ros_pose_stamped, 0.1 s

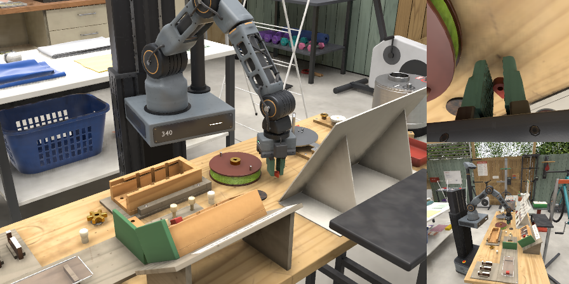R 502 150 24, 0 0 -100, 26 97 0, 14. Base. Camera 1475 -488 630, -83 38 -41, 43 90 -2
pose: {position: {x: 0.5017, y: 0.1503, z: 0.0236}, orientation: {x: 0.130, y: 0.992, z: 0.001, w: 0.002}}
gripper: {position: 0.0145}
base: {forward: 0.0000, left: 0.0000, turn_left: 0.000}

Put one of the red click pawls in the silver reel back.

pose: {position: {x: 0.4831, y: 0.1750, z: 0.0639}, orientation: {x: 0.188, y: 0.982, z: 0.002, w: 0.002}}
gripper: {position: 0.0000}
base: {forward: 0.0001, left: 0.0000, turn_left: 0.000}
